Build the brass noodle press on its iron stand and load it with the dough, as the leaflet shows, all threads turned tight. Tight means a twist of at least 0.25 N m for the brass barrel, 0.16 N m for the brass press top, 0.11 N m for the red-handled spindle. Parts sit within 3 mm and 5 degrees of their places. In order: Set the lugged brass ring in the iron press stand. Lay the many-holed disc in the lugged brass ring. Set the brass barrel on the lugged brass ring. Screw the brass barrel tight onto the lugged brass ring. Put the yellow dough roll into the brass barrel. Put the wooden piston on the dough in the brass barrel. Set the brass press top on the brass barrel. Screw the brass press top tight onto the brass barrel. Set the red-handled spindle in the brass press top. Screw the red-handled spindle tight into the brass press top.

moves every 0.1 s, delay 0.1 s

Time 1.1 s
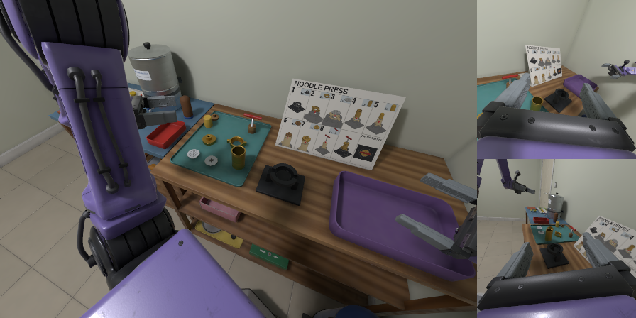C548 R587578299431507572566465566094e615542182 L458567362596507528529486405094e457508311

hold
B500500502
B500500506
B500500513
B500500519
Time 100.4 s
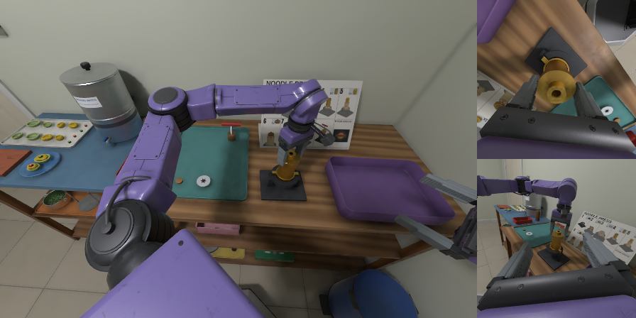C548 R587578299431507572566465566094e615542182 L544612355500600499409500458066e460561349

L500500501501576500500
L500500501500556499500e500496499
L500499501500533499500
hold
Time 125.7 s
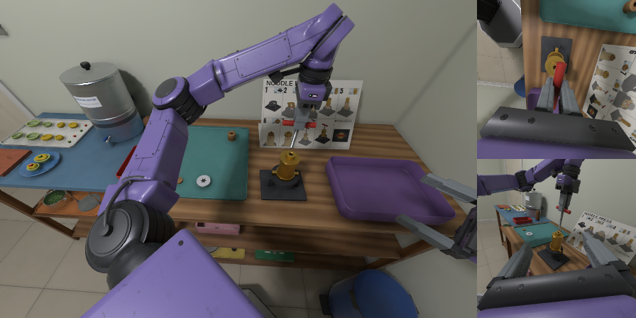C548 R587578299431507572566465566094e614542182 L543579355499600500510500599015e466556348

hold
hold
L500500500
hold
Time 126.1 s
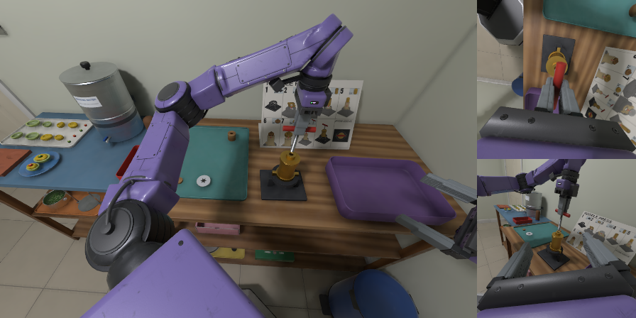C548 R587578299431507572566465566094e615542182 L543582354500600500507500600015e466558348

hold
hold
L500502500500499500500
L500505500
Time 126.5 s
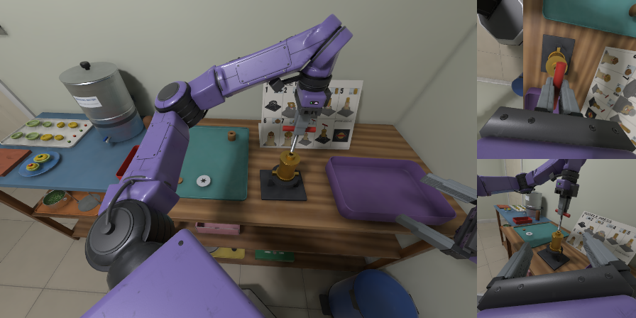C548 R587578299431507572566465566094e615542182 L543582354500600500507500600015e466558348

L500507501
L500508501
L500508500
L500508500
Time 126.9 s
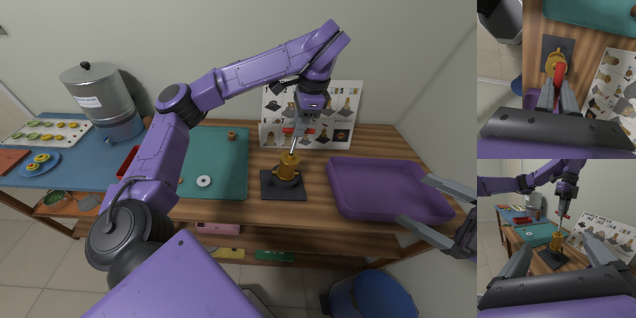C548 R587578299431507572566465566094e615542182 L543584355500600500506500600015e466559349

L500508499
L500508500
hold
hold
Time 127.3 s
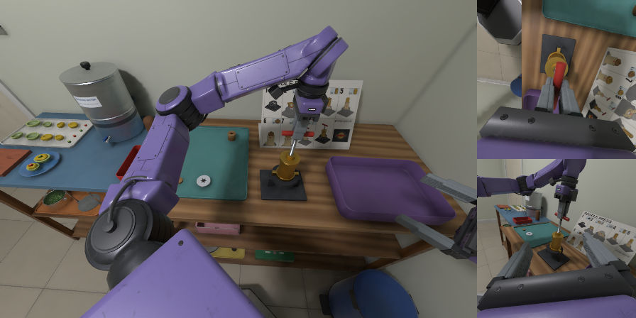C548 R587578299431507572566465566094e615542182 L543586354500600500506500600015e465561349

hold
hold
L500502501500523500500
L500502501501546500500
L500502501501565500500
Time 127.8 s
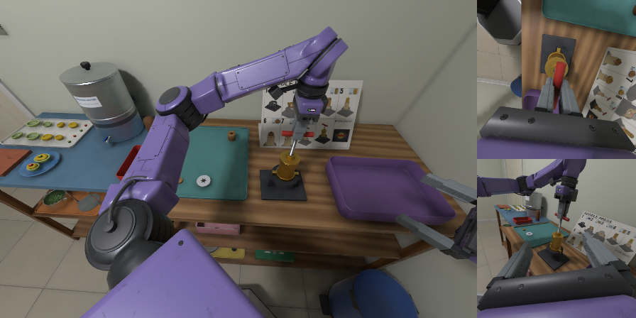C548 R587578299431507572566465566094e615542182 L543586355500600500510500600015e465561349

L500502501501573500500
L500502501500577500500
L500502501500578500500
L500502501500579501500
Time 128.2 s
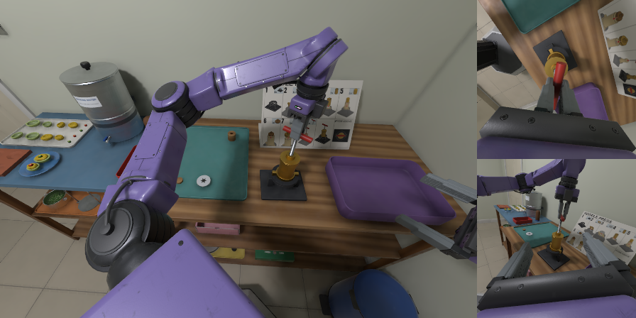C548 R587578299431507572566465566094e615542182 L544586355500600500572500569015e464557349

L500502501501578501500
L500502501501578501500e497492498
L500502501501578500500
L500502501501579500500
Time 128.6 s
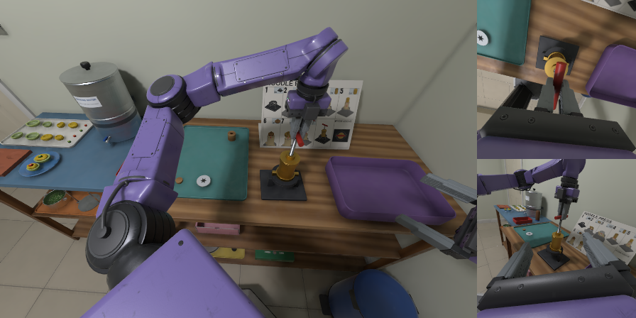C548 R587578299431507572566465566094e615542182 L544587355500600500600500503015e463554348

L500502501501579500500
L500502501501578500500
L500502501501578500500
L500502501501578500500
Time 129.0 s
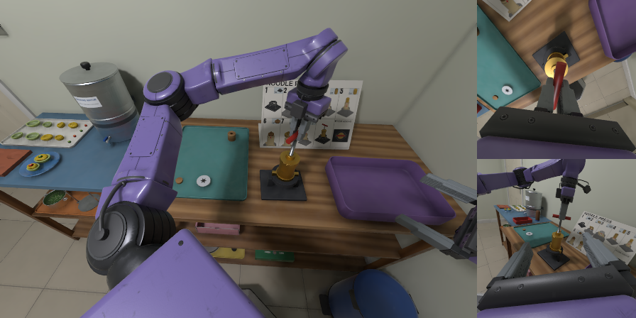C548 R587578299431507572566465566094e615542183 L544587355500600500562500422015e462551347

L500502501501578500500
L500502501501578500500e499495498
L500502501500578500500
L500501501500579500500
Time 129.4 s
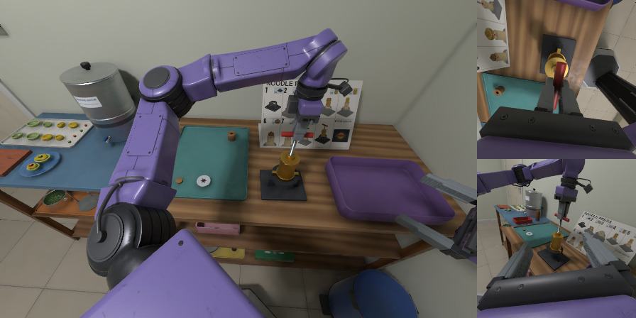C548 R587578299431507572566465566094e615542183 L544587355501600500485501401015e461548346

L500501501501579501500
L499501501501579500500
L499501501501578500500
L499501501501578500500
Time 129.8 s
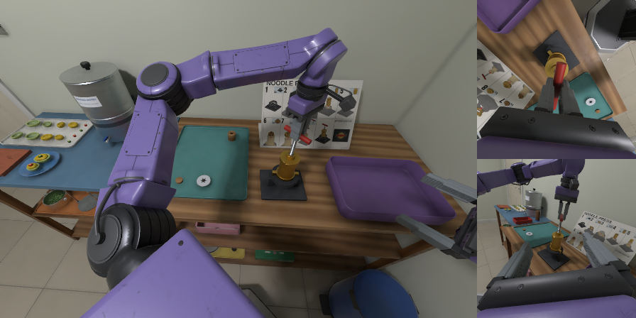C548 R587578299431507572566465566094e615542182 L544587354501600500416501445015e461546345

L500501501501574501500
L500501501501555501500
L500500501501533500500
hold
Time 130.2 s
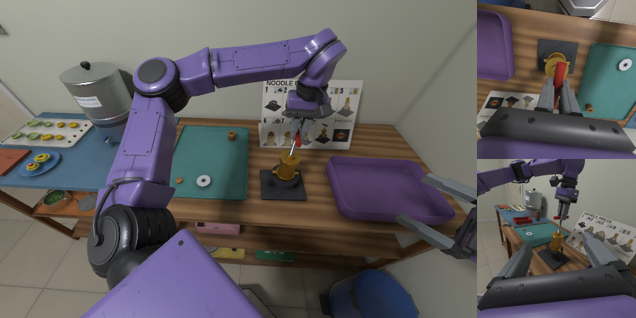C548 R587578299431507572566465566094e615542182 L544587354501600499402501519015e461544344

hold
hold
hold
L500501501501500500511
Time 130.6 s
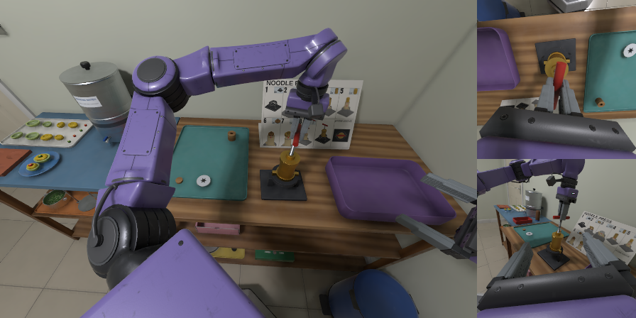C548 R587578299431507572566465566094e615542182 L544587354501600499405501532015e461543344

hold
hold
L500500500
L500498500
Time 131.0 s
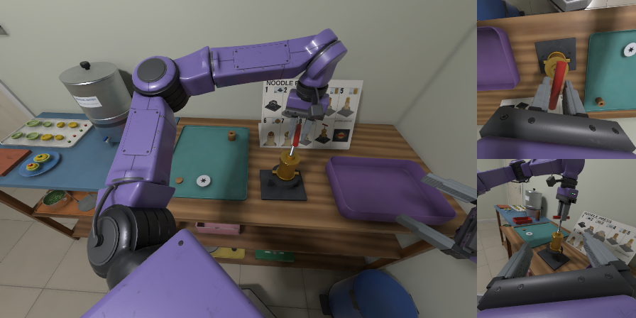C548 R587578299431507572566465566094e615542182 L544587354500600500405500532026e461543344

L500493500e501500500
L499487500e501498499
L495483501
L490482503
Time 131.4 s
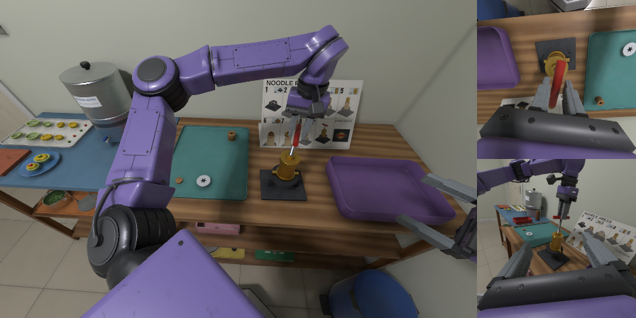C548 R587578299431507572566465566094e615542182 L543585355500600500405500532026e461543344

L481485506
L473491510500500500493
L473500512
L478508514500499500494
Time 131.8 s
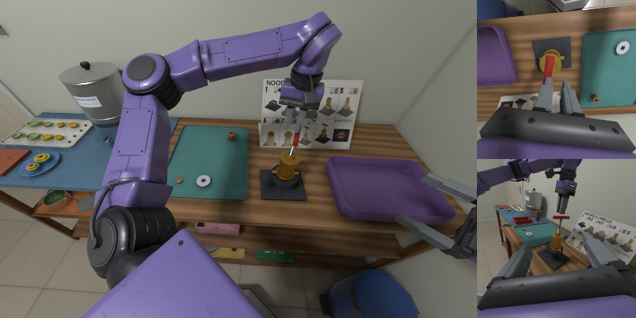C548 R587578299431507572566465566094e614542182 L538581357501600500405501532019e457542343

L490515516500494501500
L502517518500489501500
L515515519500484501500
L524512518500482500500
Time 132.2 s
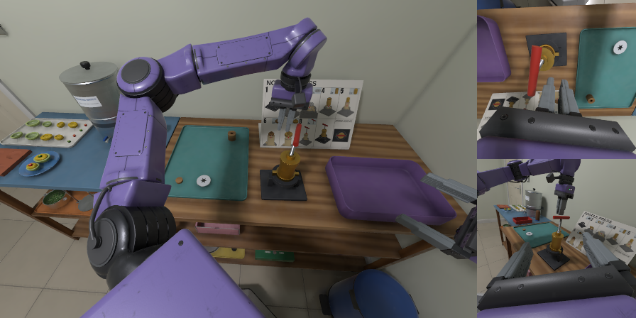C548 R587578299431507572566465566094e615542182 L535585361500600500403500525013e453544344

L531507513500481500500
L536504507500481499500
L538502496501481499500
L537501487501481499500
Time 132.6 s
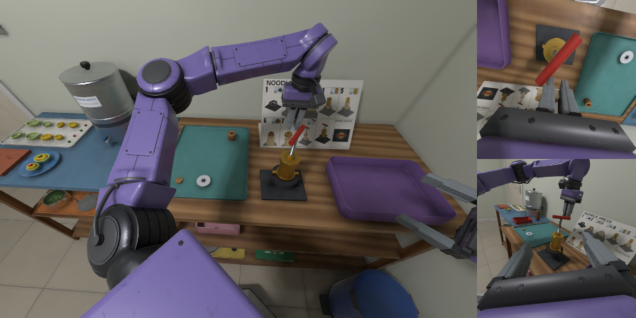C548 R587578299431507572566465566094e615542182 L544587365500600500400500505012e462544344

L532501477500481500500
L525500469500481500500
L514500463500481500500
L504500460500481500500
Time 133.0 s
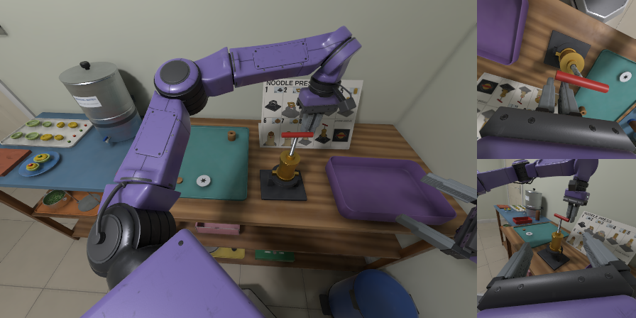C548 R587578299431507572566465566094e614542182 L554587359500600500401500485013e471544343

L492500461500481499500
L482500465500481499500
L472501472500480499500e471507507
L465501480499480500500
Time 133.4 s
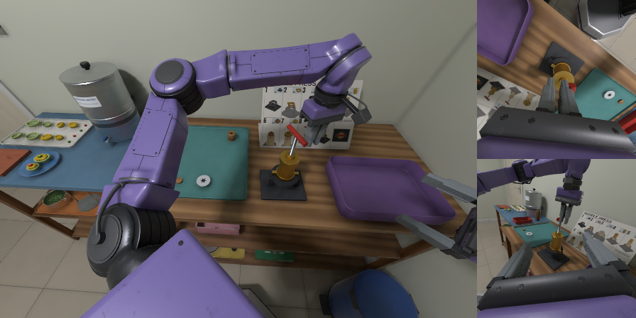C548 R587578299431507572566465566094e614542182 L551587347501600501406501465012e469544344

L461501491499480500500
L460501502499481500500
L463500513500481500500
L468501522500481501500
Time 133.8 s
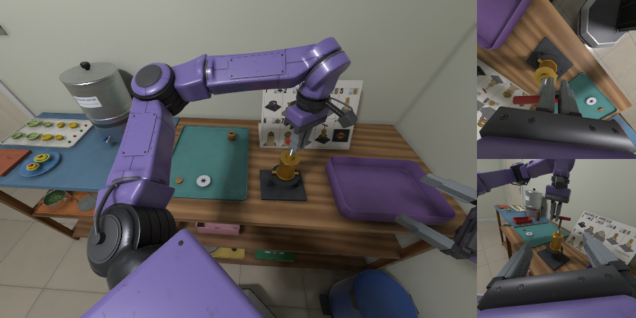C548 R587578299431507572566465566094e615542182 L540588345501600500416501446013e458547346

L476500531500481501500
L485501537500481501500
L496500539500481500500
L507501539500481500500
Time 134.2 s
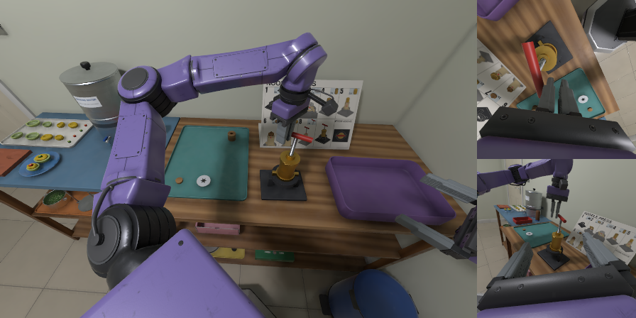C548 R587578299431507572566465566094e615542182 L533588354500600500428501431013e451549346

L518501534500481500500
L527501529500481500500
L534501519500481500500
L538501510500481500500
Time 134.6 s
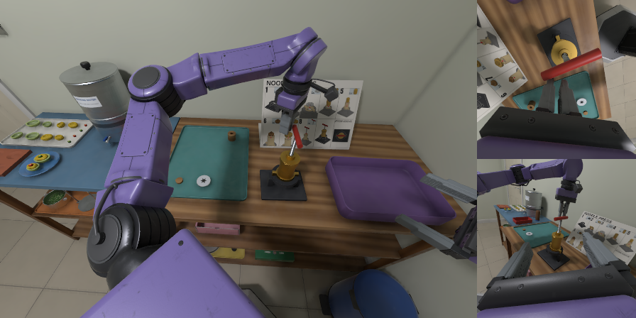C548 R587578299431507572566465566094e615542182 L538588364500600500444500417013e456548346

L539500498501481500500
L537500487501481500500
L532500477501481499500e527504498
L525500469500481499500
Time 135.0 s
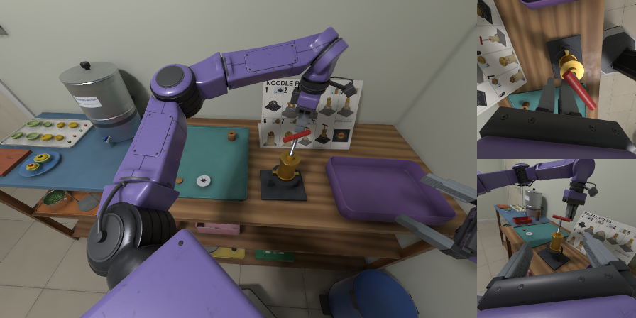C548 R587578299431507572566465566094e615542182 L550589364500600500462500408013e468547345

L514501463500481499500
L504501461500481500500
L492501461500481500500
L485500465500481500500
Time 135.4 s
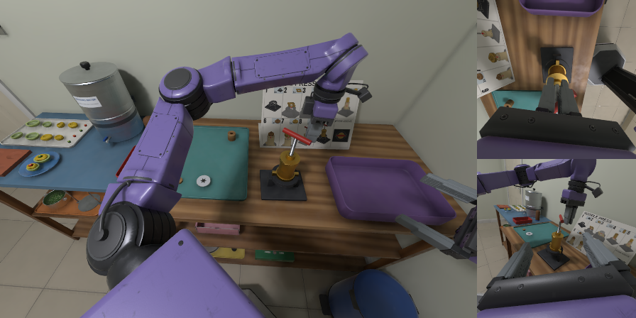C548 R587578299431507572566465566094e615542182 L554589353500600500481500402012e472549345

L485500475500486500500
hold
hold
hold
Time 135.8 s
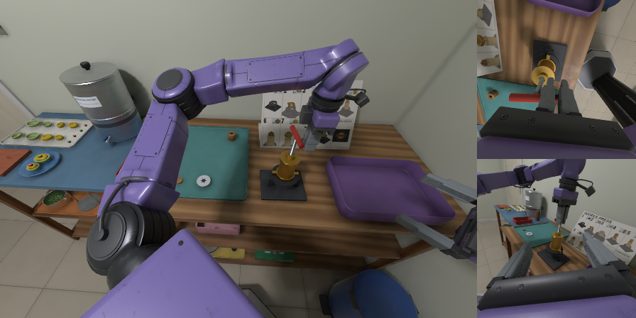C548 R587578299431507572566465566094e615542182 L550589345500600501495501400013e468550346

hold
L499500500
L497500499500499500500
L487500496500494500500
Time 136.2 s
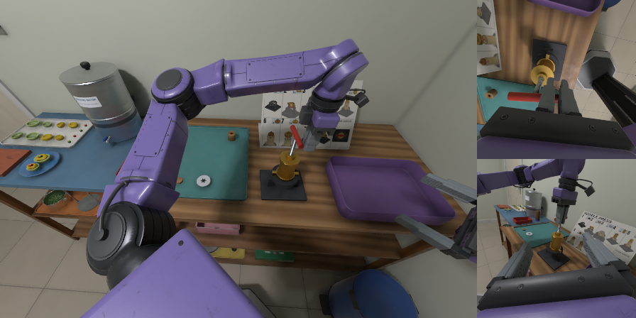C548 R587578299431507572566465566094e615542182 L550589345500600501496501400013e468550346

L476500494500489500500
L466500497500484500500
L462500503499482500500
L463501513499481500500
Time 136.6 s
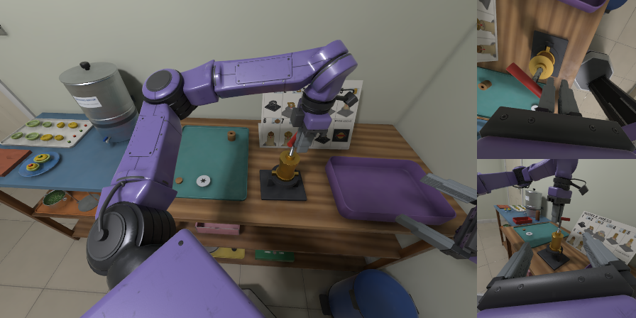C548 R587578299431507572566465566094e614542182 L543589344500600501507501400013e462550347

L468501522499481500500
L476501530500481500500
L485501536500481500500
L495500539500481500500
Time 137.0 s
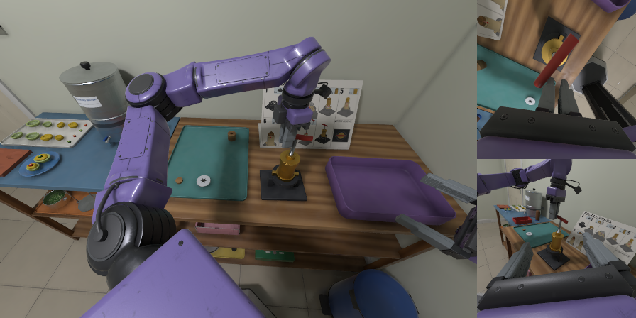C548 R587578299431507572566465566094e615542182 L534589351501600500527500404012e452552347

L506501539500480500500
L517501535500481500500
L526501529501481501500
L534500519501481500500
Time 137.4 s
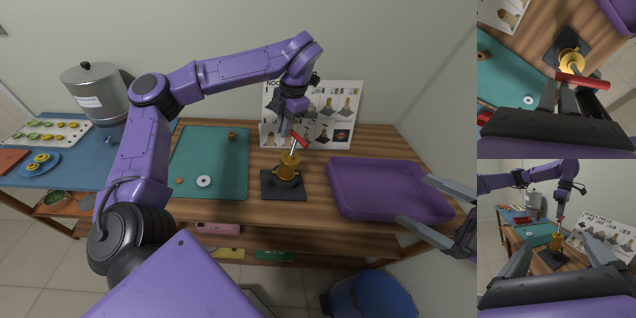C548 R587578299431507572566465566094e615542182 L536589362501600500546499411013e454553347

L538500510501481500500
L539501498500481500500
L538501488500481500500e536504497
L532501477500481500500
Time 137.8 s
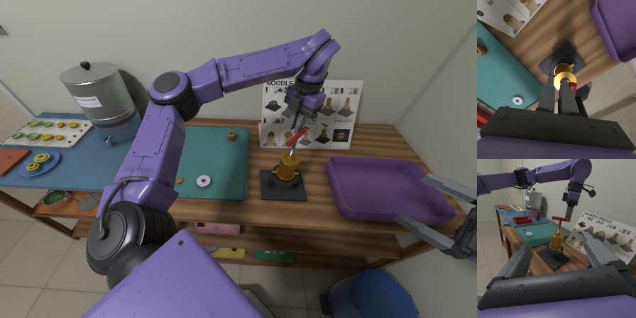C548 R587578299431507572566465566094e615542182 L547590365500600500563500423013e465551347

L525501469500481499500
L515500464500481499500
L505500461500481499500
L493500462500481500500
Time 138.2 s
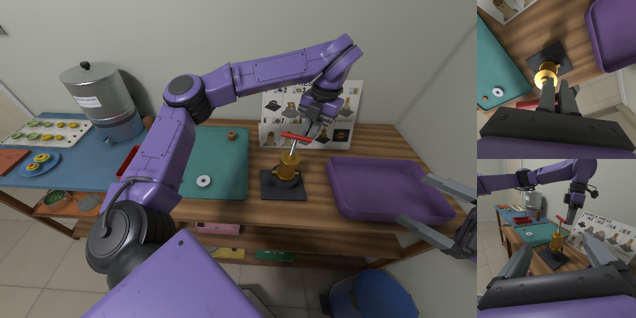C548 R587578299431507572566465566094e614542182 L554590356500600500578500437012e472553346

L483501464500480500500
L473501471500480500500
L466501479500481500500
L461500490500481500500
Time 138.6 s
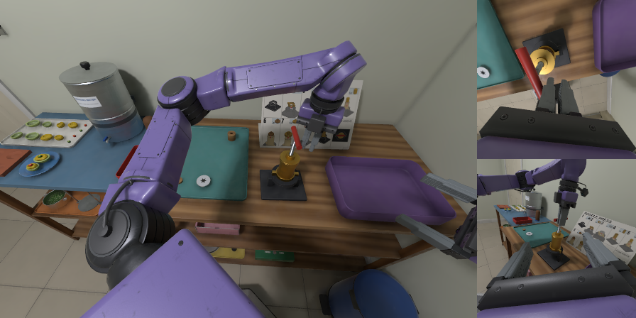C548 R587578299431507572566465566094e614542182 L549590346501600501589500455013e468554347

L460500500499481500500
L463500512499481500500
L467500521499481500500
L475501530500481501500
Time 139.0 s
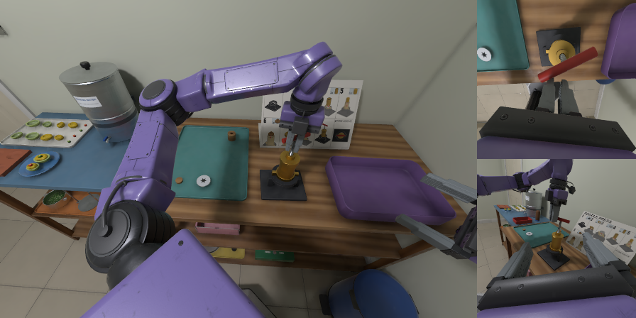C548 R587578299431507572566465566094e615542182 L538590346501600501596499474013e457557348

L484501535500481501500
L495501539500481501500
L505501539500480500500
L510501531500481500500
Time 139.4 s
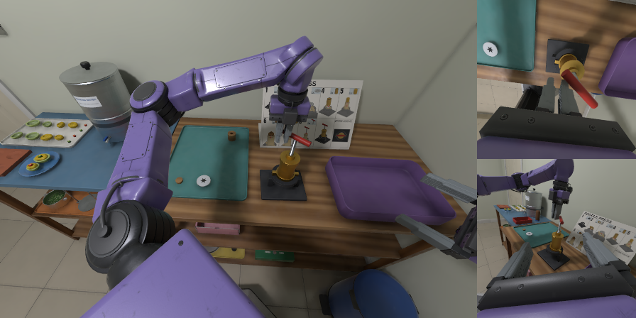C548 R587578299431507572566465566094e615542182 L533590356500600500600500494013e452557348

L511499522500482500500
L507494512500487500500
L503487504
L503482497
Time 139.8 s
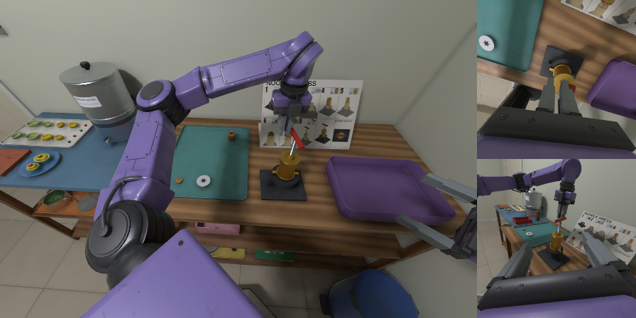C548 R587578299431507572566465566094e614542182 L536590363500600500599500512013e456557348

L506481491501499500523
L513485484
L519491479
L521500478e519504501
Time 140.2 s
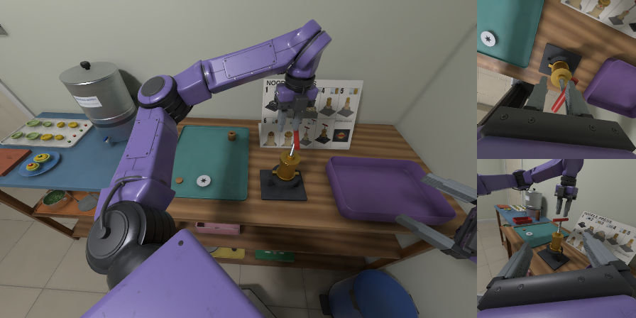C548 R587578299431507572566465566094e615542182 L538584360500600501599500513036e458554348

L518508482e516509502
L511516488e509512503
L506521494e504513503
L502517497e500509502
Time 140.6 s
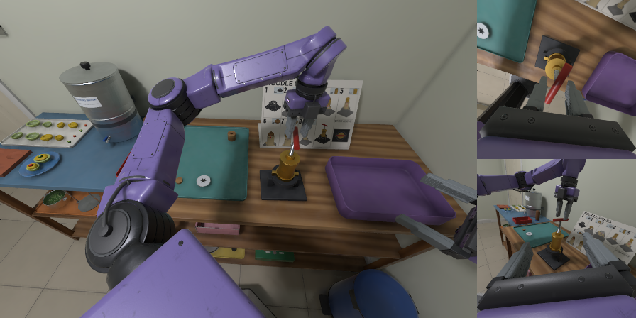C548 R587578299431507572566465566094e615542182 L543587355500600501599500513036e463556348

hold
hold
hold
hold
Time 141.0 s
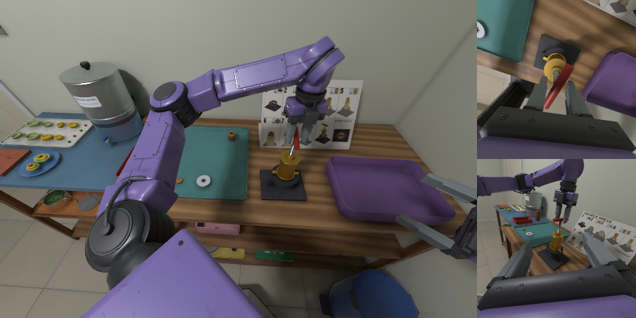C548 R587578299431507572566465566094e615542182 L544590355500600501599500513036e463558349

hold
L500501500500521500493
L500500500500542500500
L500500500500560500500
L500500500500568500493
